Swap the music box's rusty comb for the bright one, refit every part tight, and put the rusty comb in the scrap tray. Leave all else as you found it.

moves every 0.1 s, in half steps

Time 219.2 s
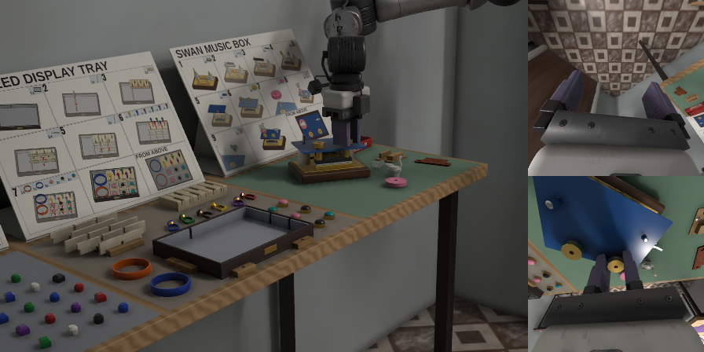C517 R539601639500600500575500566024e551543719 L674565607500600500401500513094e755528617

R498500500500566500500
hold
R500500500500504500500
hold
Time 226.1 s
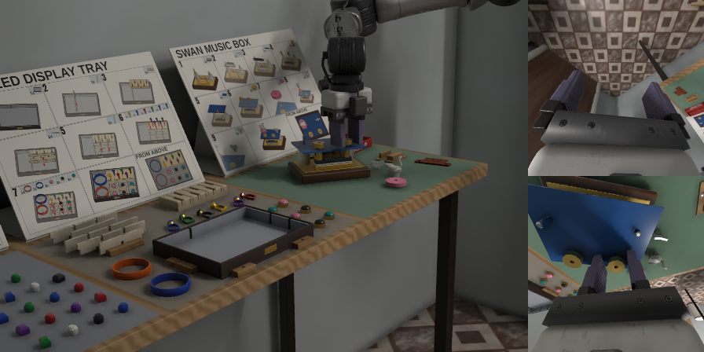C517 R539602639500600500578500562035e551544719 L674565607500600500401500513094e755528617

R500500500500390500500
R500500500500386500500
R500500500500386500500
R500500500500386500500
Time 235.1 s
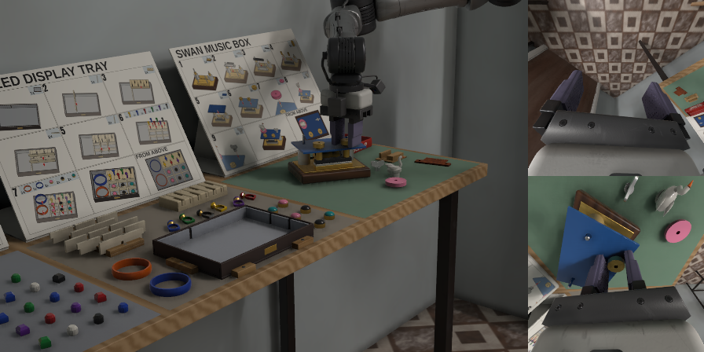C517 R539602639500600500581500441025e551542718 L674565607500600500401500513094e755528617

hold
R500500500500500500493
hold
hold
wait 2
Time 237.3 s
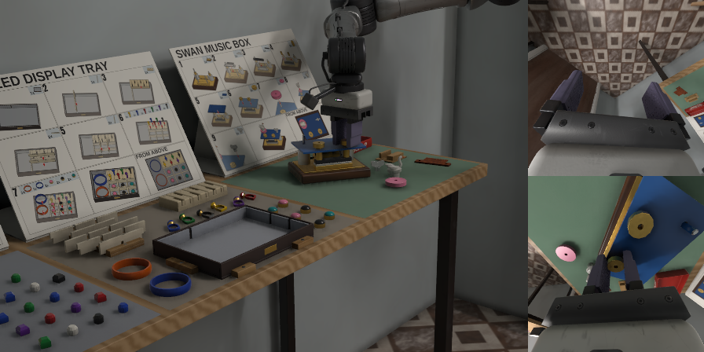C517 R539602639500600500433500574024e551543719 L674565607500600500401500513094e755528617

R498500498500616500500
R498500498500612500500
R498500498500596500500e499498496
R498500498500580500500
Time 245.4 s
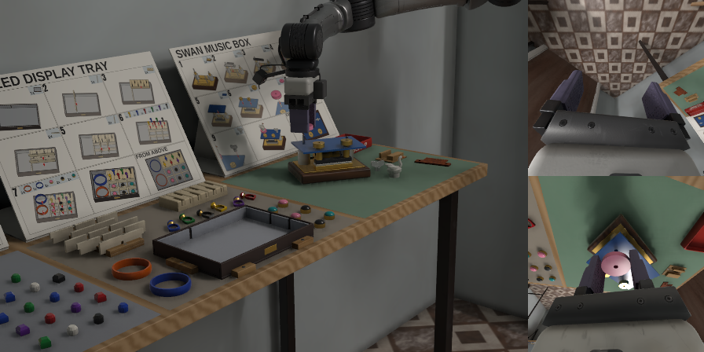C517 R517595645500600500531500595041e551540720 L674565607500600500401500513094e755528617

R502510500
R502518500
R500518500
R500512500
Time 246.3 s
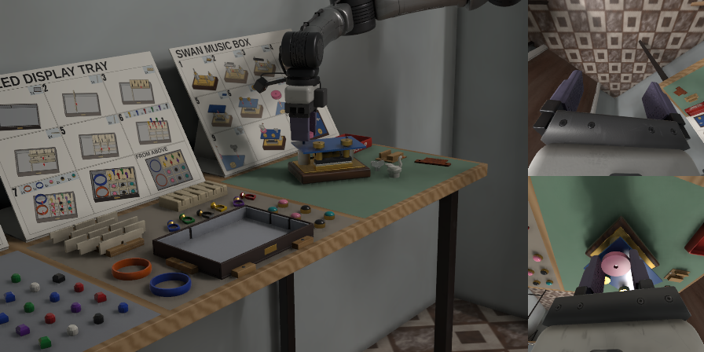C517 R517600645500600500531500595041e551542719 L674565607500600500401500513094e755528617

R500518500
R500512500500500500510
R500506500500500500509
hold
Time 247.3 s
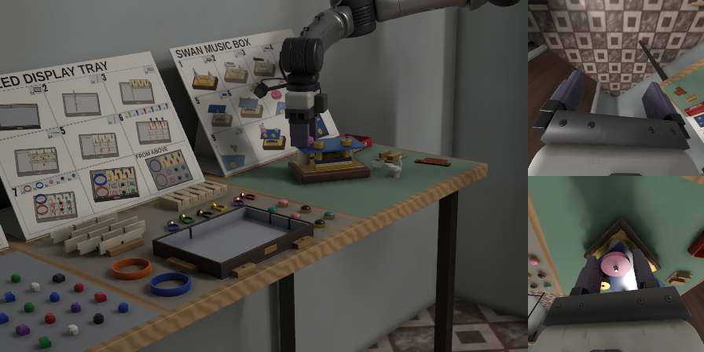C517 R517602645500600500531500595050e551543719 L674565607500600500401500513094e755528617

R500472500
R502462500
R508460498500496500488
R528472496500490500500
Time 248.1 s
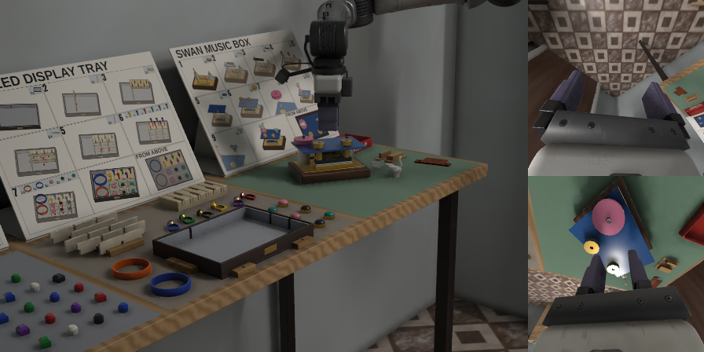C517 R533594643500600500513500599038e550537722 L674565607500600500401500513094e755529617

R591518485500470500500
R591524485502468500500
R591528485500468498500
R581532487500472498500
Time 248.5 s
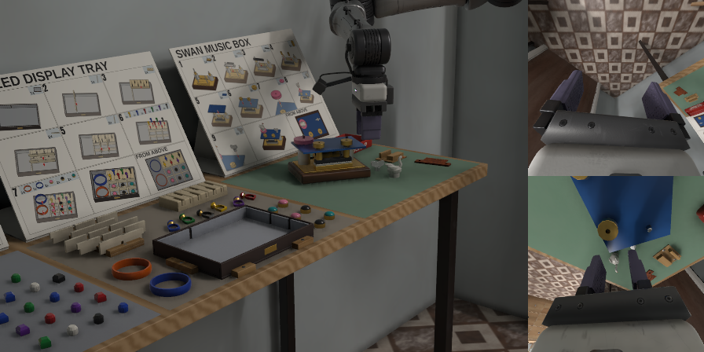C517 R553599639500600500489500599038e551540720 L674565607500600500401500513094e755529617

R567534490500478500500
R545530492500484500500
R523524495500492500500
R510514498500496500500
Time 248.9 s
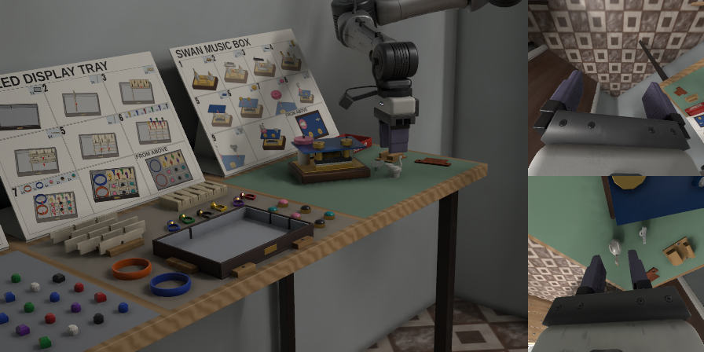C517 R563605638500600500477500597038e552545717 L674565607500600500401500513094e755529617

hold
hold
hold
R498506500500502500500
R498514500
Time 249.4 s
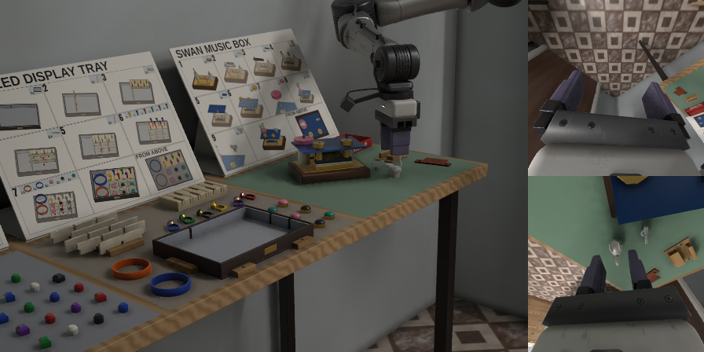C517 R564607638500600500476500597038e552546717 L674565607500600500401500513094e755529617

R500528500500502500500
R502538500
R502542500
R500542500
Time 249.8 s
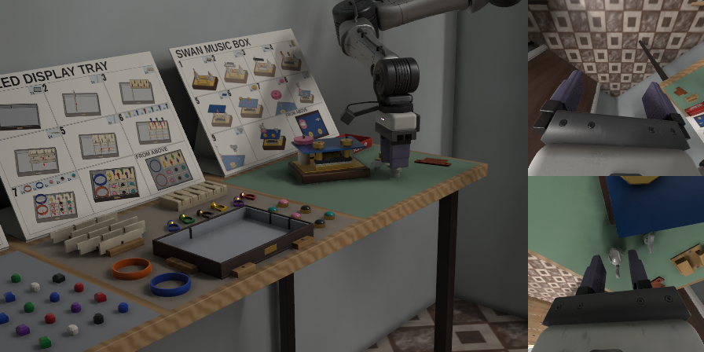C517 R564614638500600500477500597038e553549716 L674565607500600500401500513094e755529617

R498530500
R500518500
hold
hold
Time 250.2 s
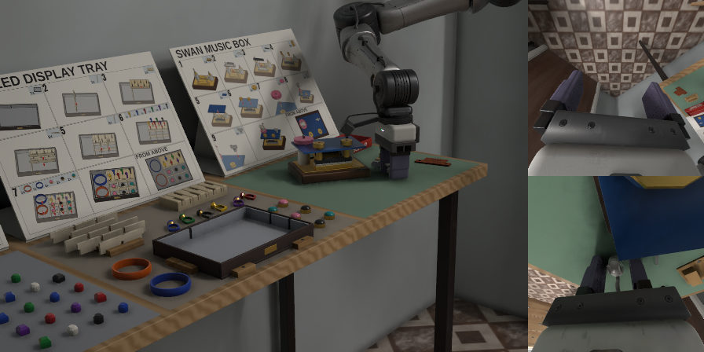C517 R564619638500600500477500597038e553551716 L674565607500600500401500513094e755529617

R500500500500500500462
hold
hold
hold
hold
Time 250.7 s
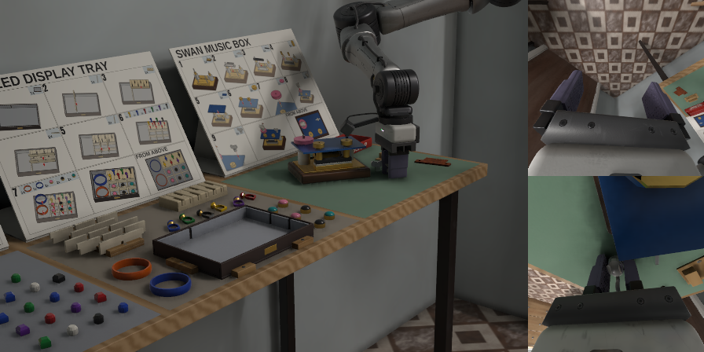C517 R564619638500600500477500597021e553551716 L674565607500600500401500513094e755529617

hold
hold
hold
R500484500
R498464500
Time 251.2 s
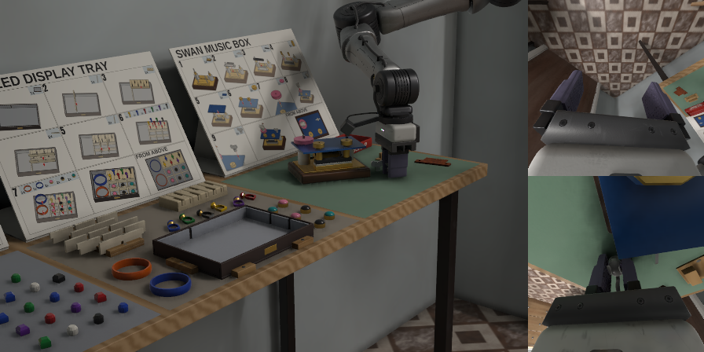C517 R564618638500600500477500597020e553550716 L674565607500600500401500513094e755529617

R490440500
R478422503
R455420508
R431428513
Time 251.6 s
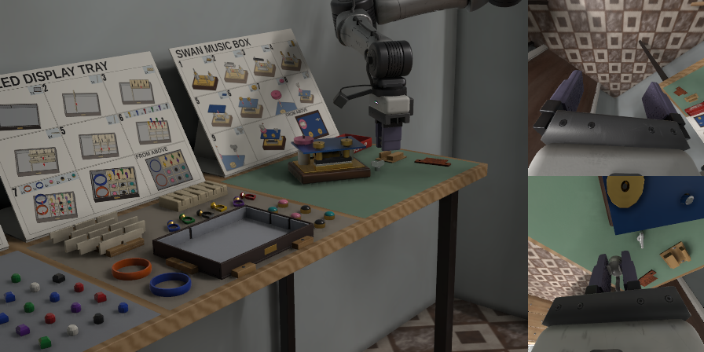C517 R559603638499600500477500597020e551543719 L674565607500600500401500513094e755529617

R413444515500498498500
R403460515
R399476516
R397486516500498502500
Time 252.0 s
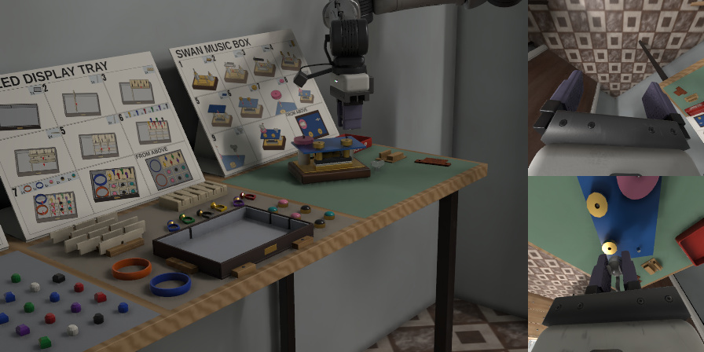C517 R538593642501600500476501597020e550537722 L674565607500600500401500513094e755529617

R401496517
R411506515
R437514510
R462516506
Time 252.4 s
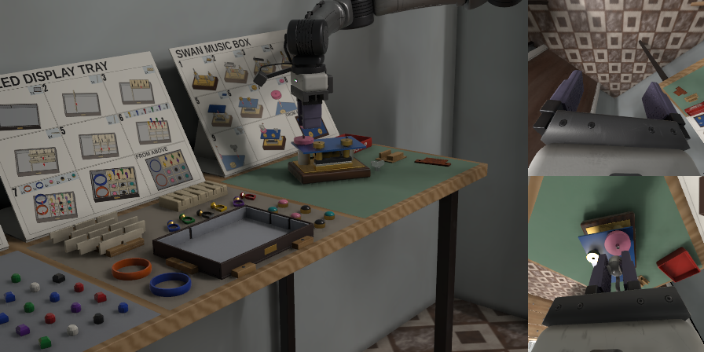C517 R520594645501600500475500597020e550539720 L674565607500600500401500513094e755529617

R484510501
R494504501
hold
hold
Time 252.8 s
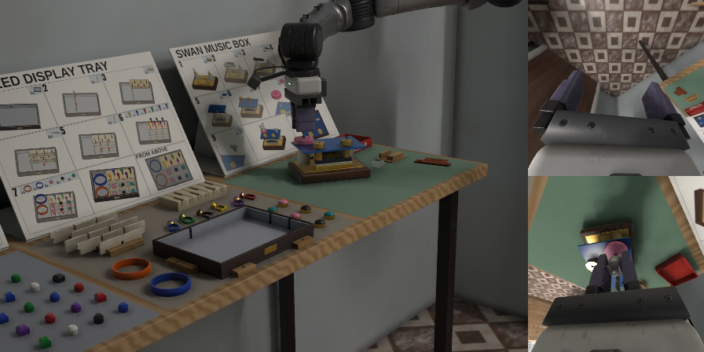C517 R517595645500600500475500597020e550540720 L674565607500600500401500513094e755529617

R502506500
R500512500
R500516500
R500518500
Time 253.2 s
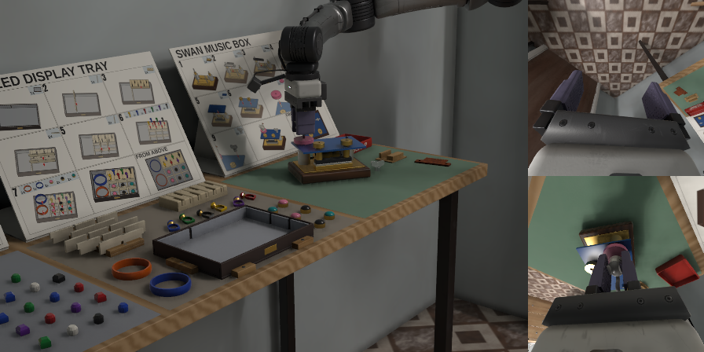C517 R517597646500600500475500597020e551540719 L674565607500600500401500513094e755529617

R500512500
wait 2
R500502500
R500496500
hold
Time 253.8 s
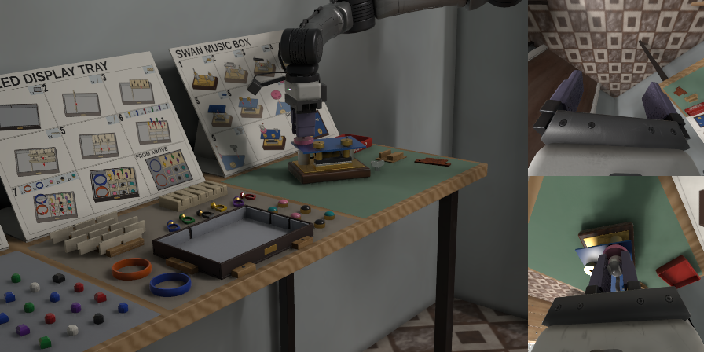C517 R517597646500600500475500597020e551541719 L674565607500600500401500513094e755529617

R498498498
R498504498
R500510500
R500510500
hold
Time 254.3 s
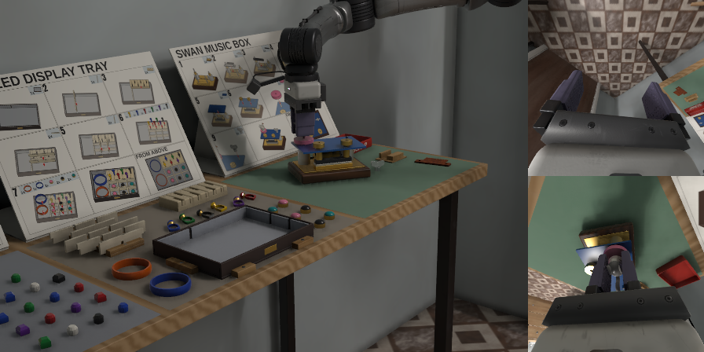C517 R517597645500600500475500597020e551541719 L674565607500600500401500513094e755529617

hold
R500504500
R500498500
R502498502
R504500501
R504506501
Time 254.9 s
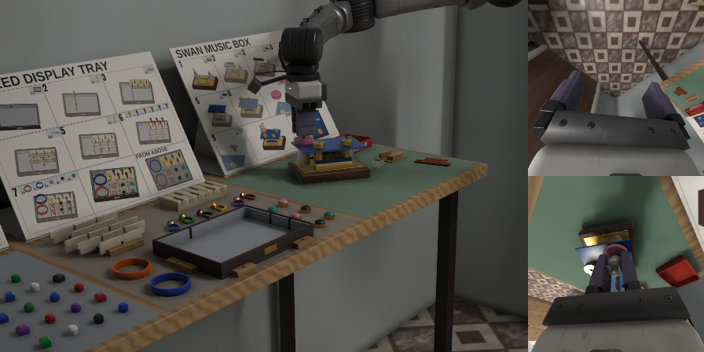C517 R517597646500600500475500597020e551540720 L674565607500600500401500513094e755529617

R502510500
hold
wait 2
R502502500
R500506500
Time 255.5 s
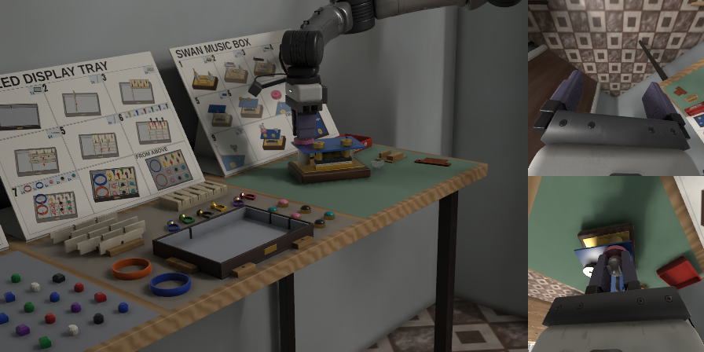C517 R517599646500600500475500597020e551541720 L674565607500600500401500513094e755529617

R500510500
R502516500
R502522502
R502526502
R502526500
hold
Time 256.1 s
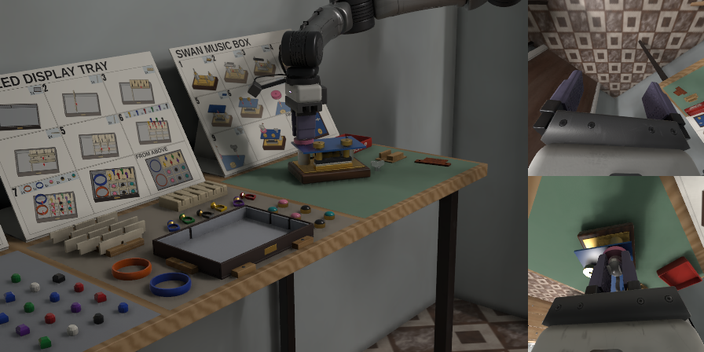C517 R517599646500600500475500597020e551541720 L674565607500600500401500513094e755529617

hold
R502516500
R502506500
R502502500
R502498500
hold
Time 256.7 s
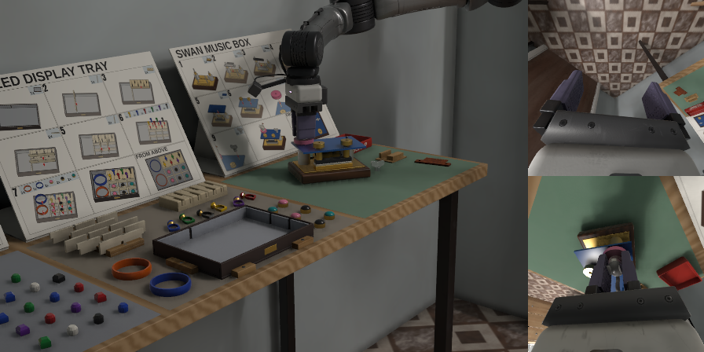C517 R517599646500600500475500597020e551541720 L674565607500600500401500513094e755529617

hold
R502500500
R502504500500500500518
hold
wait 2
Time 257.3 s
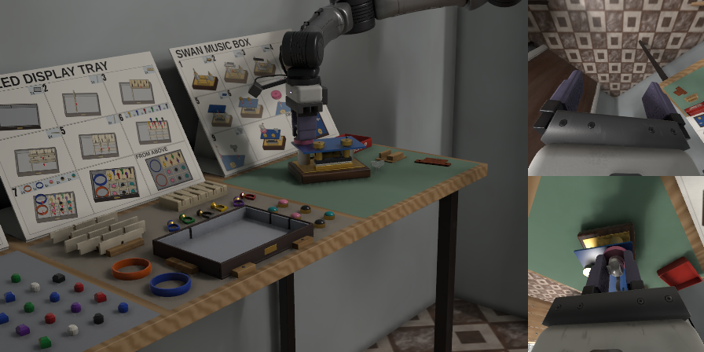C517 R518599645500600500475500597030e551541720 L674565607500600500401500513094e755529617

hold
hold
hold
hold
hold
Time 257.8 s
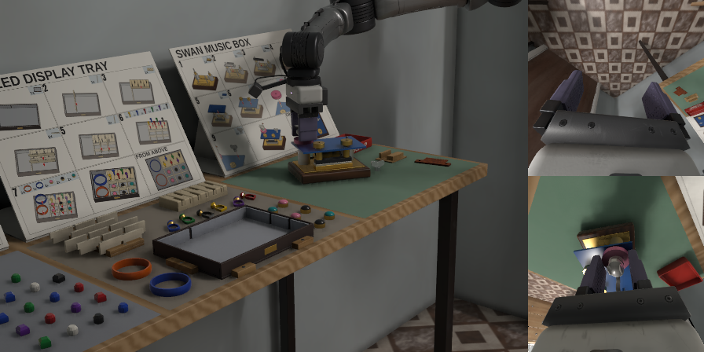C517 R518599646500600500475500597038e551541719 L674565607500600500401500513094e755529617

R500484500
R500466500
R498446500
R502438500500500500486
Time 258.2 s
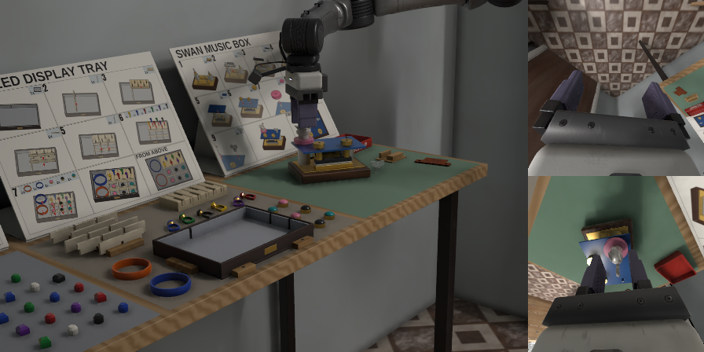C517 R518591646499600500475500597038e550539720 L674565607500600500401500513094e755529617

R513446501
R527464502
R557486506
R584504509
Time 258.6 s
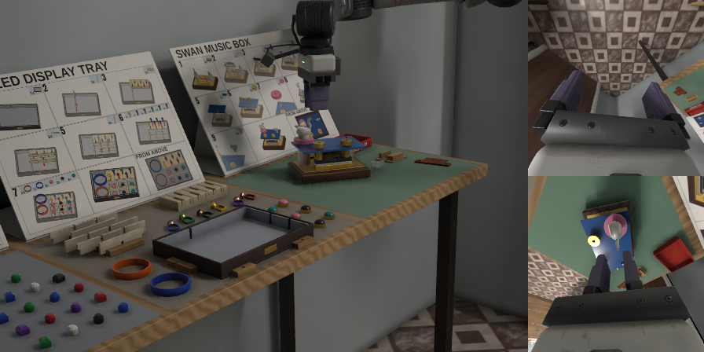C517 R524584646499600500476500597024e550534724 L674565607500600500401500513094e755529617

R596520510502498498500
R598534510
R596548508
R588562508
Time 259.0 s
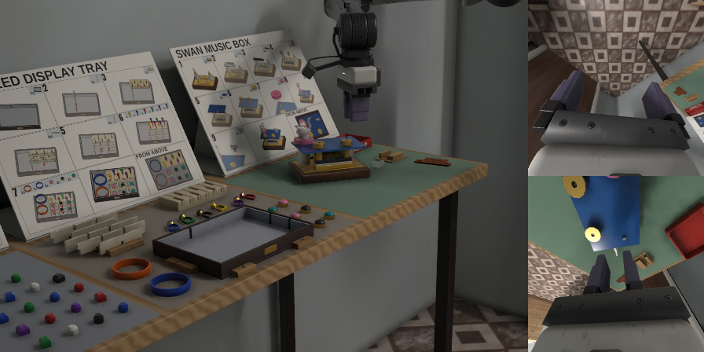C517 R545591648499600500475499597024e549531728 L674565607500600500401500513094e755529617

R569572506
R548574504
R527560502
R511542502
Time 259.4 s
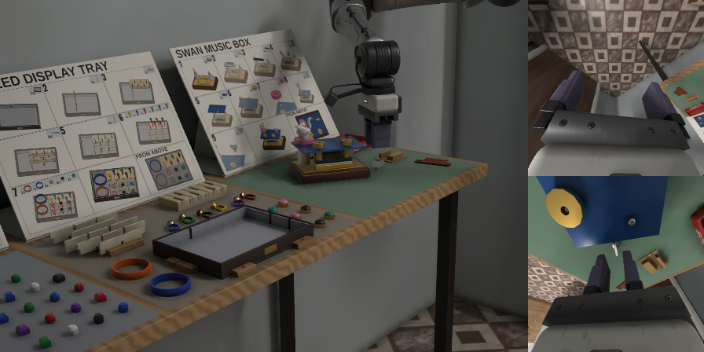C517 R557606649500600500475500597024e550536727 L674565607500600500401500513094e755529617

R502522502
hold
R500500500
hold
R500502500
R500518500500502500500e501502494
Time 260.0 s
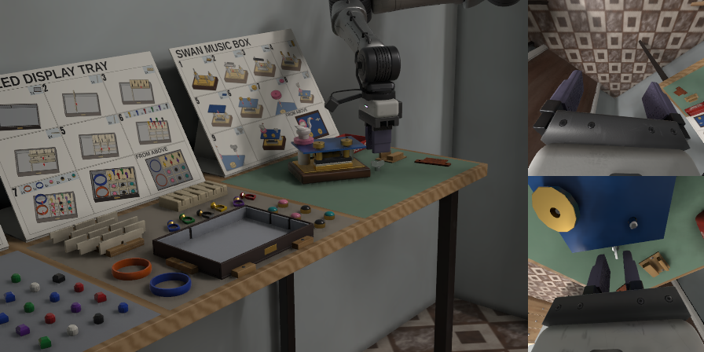C517 R557609649500600500475500597024e550537727 L674565607500600500401500513094e755529617

R500534500500504500500
R500532498
R500526500
R500518500
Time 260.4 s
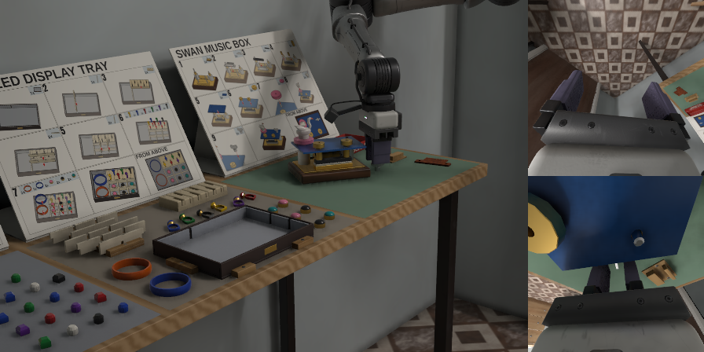C517 R557615649500600500476500597024e550539725 L674565607500600500401500513094e755528617

R500514500
hold
hold
R500500500498500500476
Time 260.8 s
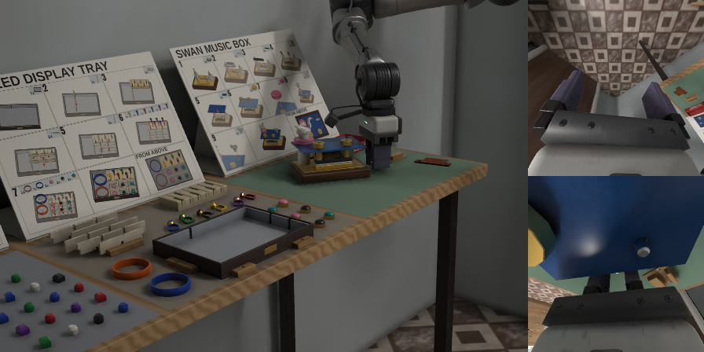C517 R557617649500600500476500597024e550540725 L674565607500600500401500513094e755528617

hold
hold
hold
hold
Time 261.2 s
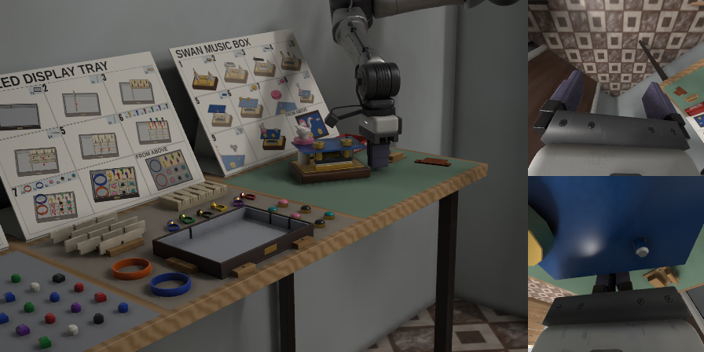C517 R557617649500600500476500597004e550540725 L674565607500600500401500513094e755528617

hold
hold
hold
R500486500
R498468500
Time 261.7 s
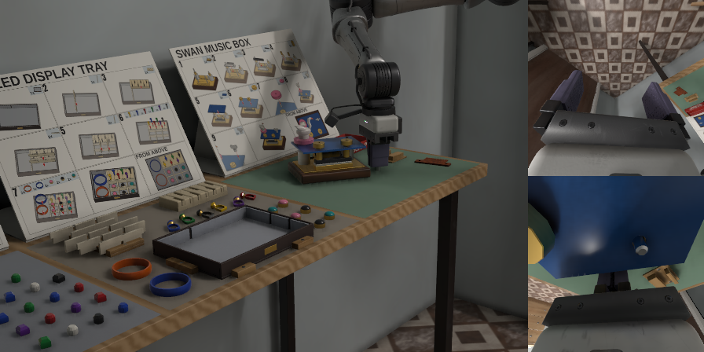C517 R557616649500600499476501597003e550540725 L674565607500600500401500513094e755528617

R494446501
R490428502
R476418503
R460420505502500500500
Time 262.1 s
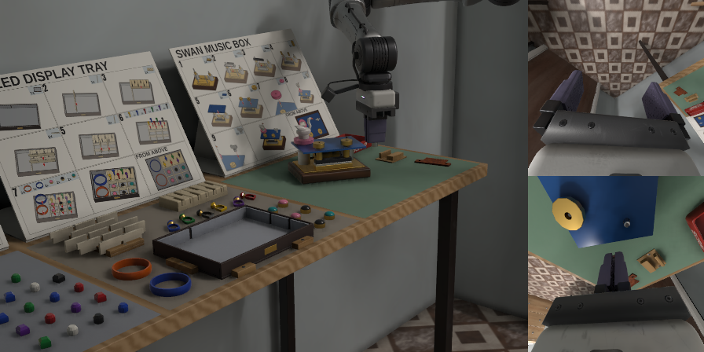C517 R554601650500600499476501597003e550532728 L674565607500600500401500513094e755528617

R442444508
R437472510500498500500
R452498506
R470514504
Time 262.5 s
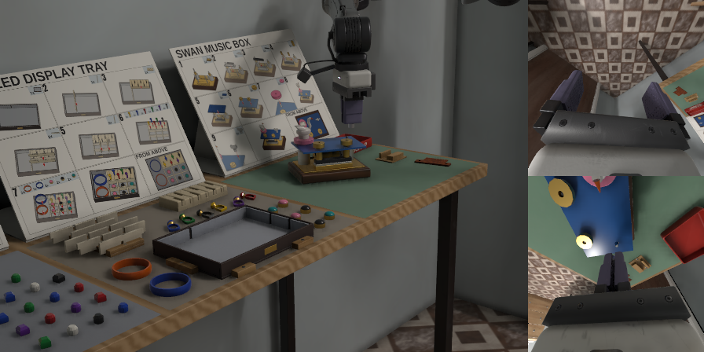C517 R542594651500600500476500597003e549528731 L674565607500600500401500513094e755528617

R488514501
hold
R500500500
hold
hold
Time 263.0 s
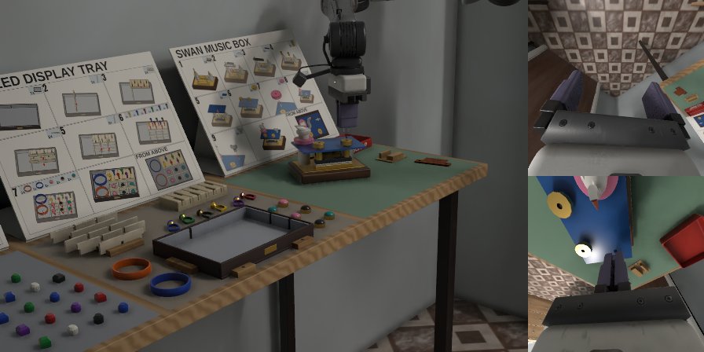C517 R541596652500600500475500597003e549529730 L674565607500600500401500513094e755528617

R500504500
R500510500
R500516500
R500518500
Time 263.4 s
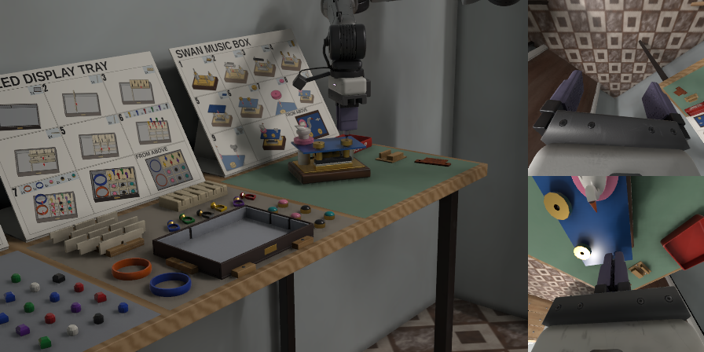C517 R541597652500600500476500597003e549530730 L674565607500600500401500513094e755528617

R500512500
hold
hold
hold
R500504500
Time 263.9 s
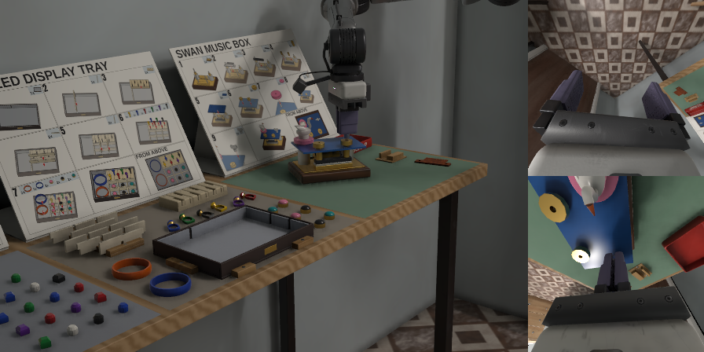C517 R541599652500600500476500597003e549530730 L674565607500600500401500513094e755528617

R500510500
R500514500
R500516500
R500522500
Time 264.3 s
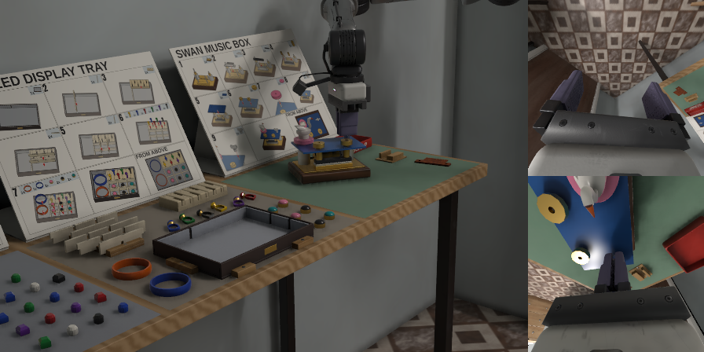C517 R541600651500600500476500597003e549531729 L674565607500600500401500513094e755528617

R500526500
R500526500
hold
hold
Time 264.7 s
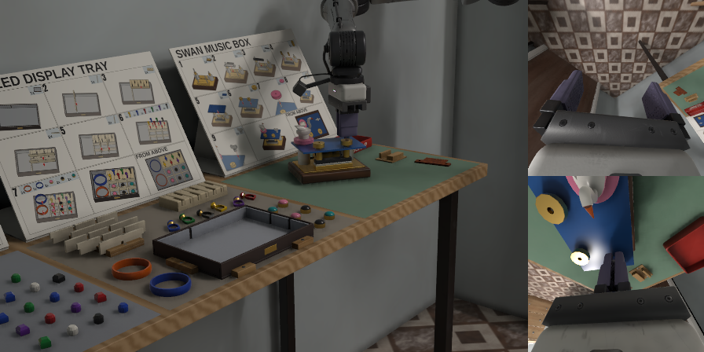C517 R541600651500600500476500597003e549531729 L674565607500600500401500513094e755528617

R500514502
R500506502
R500502500
R500498500
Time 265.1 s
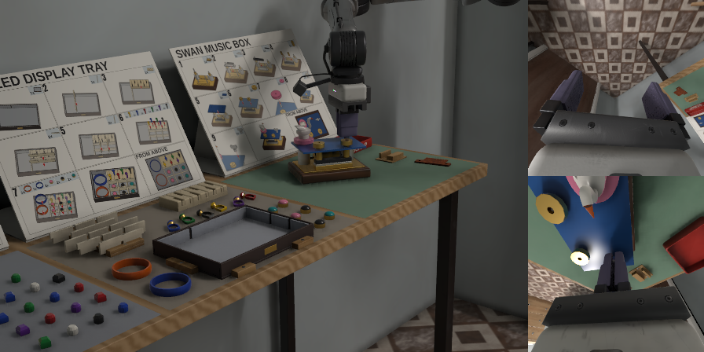C517 R541600651500600500476500597003e549531729 L674565607500600500401500513094e755528617

hold
hold
R500500500
R500504500500500500521
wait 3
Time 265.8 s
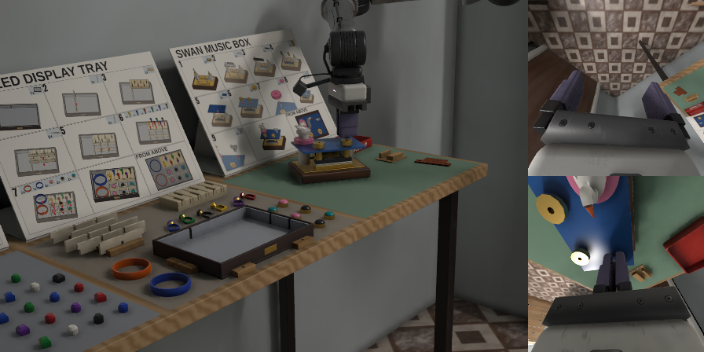C517 R541600651500600499476501597009e549531729 L674565607500600500401500513094e755528617

hold
hold
hold
hold
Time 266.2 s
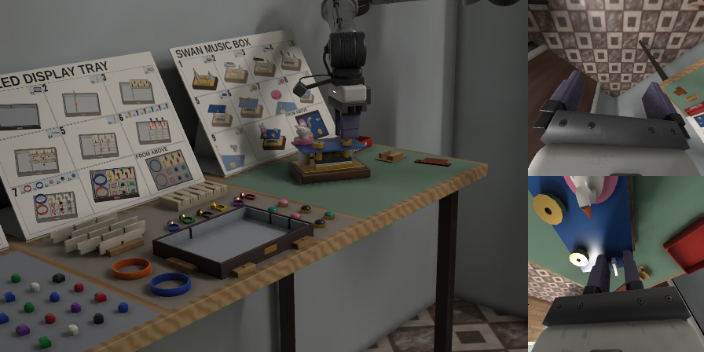C517 R541601652500600500476500597024e549531729 L674565607500600500401500513094e755528617

hold
hold
R500486500
R502470500
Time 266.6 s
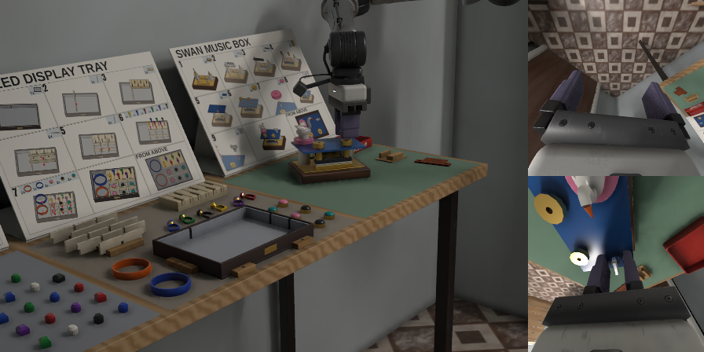C517 R541601651500600500476500597024e549531730 L674565607500600500401500513094e755528617

R504464501500496500500
R513466501500492500540
R532480505500484500540
R555500509500474500540
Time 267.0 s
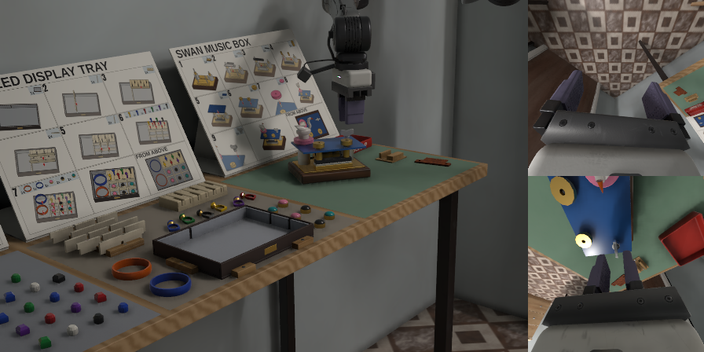C517 R544593652499600500469500595024e549527731 L674565607500600500401500513094e755528617

R574516513502466500540
R587524514502460500540
R589530516500458498540
R589532516500458498540
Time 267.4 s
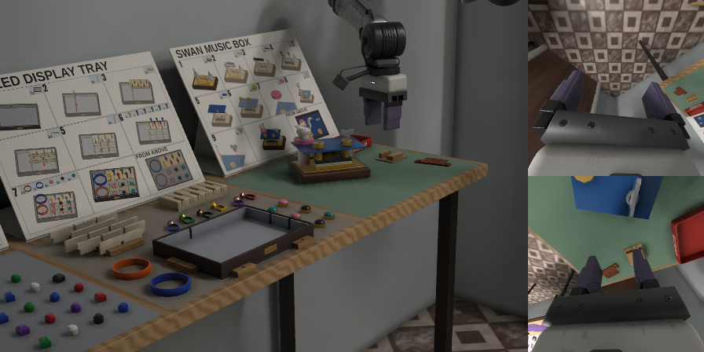C517 R562598655500600500443500582054e549527732 L674565607500600500401500513094e755528617

R587536514500458500536
R586538512500460500500
R580538511500462498500
R568536512500468498500
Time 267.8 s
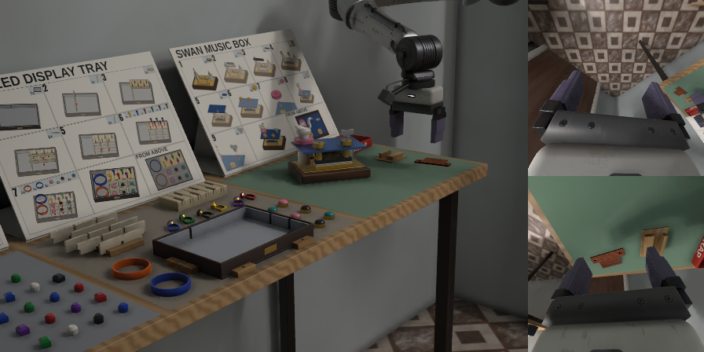C517 R581606658500600500421500561090e550534729 L674565607500600500401500513094e755528617

R549530508500476500500
R529524504500486500500
R513514501
R502504502
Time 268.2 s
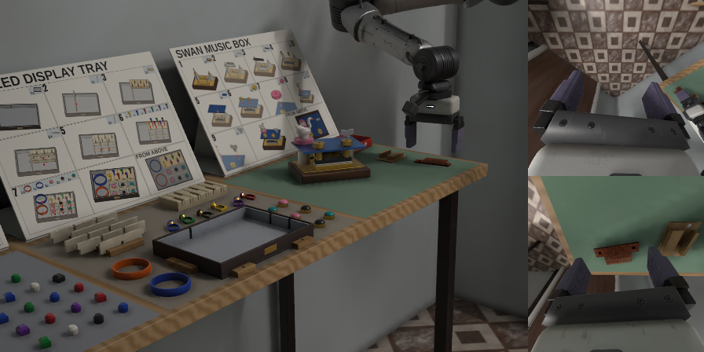C517 R589611659500600500414500551090e550539727 L674565607500600500401500513094e755528617

hold
hold
R500526500
R500550500
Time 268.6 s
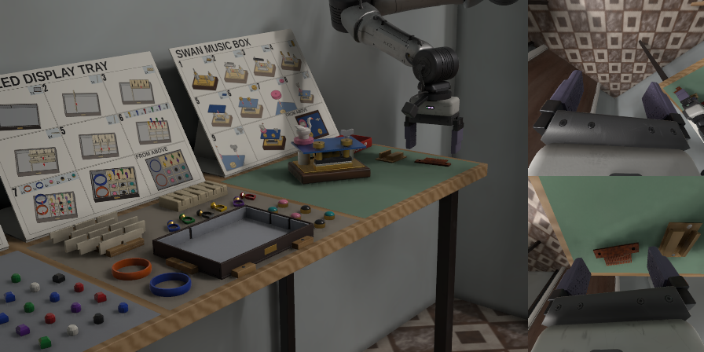C517 R588613659500600500414500551090e550540726 L674565607500600500401500513094e755528617

R502544500
R500522500
R498508500
hold
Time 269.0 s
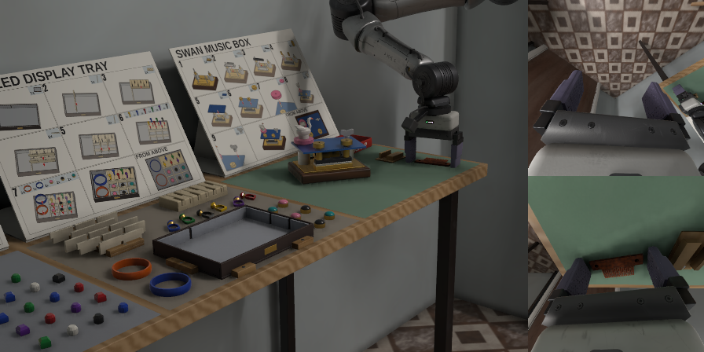C517 R588620659500600500414500551090e551543725 L674565607500600500401500513094e755528617

hold
R500500500500500500460
R500500500500500500460
R500500500500500500460
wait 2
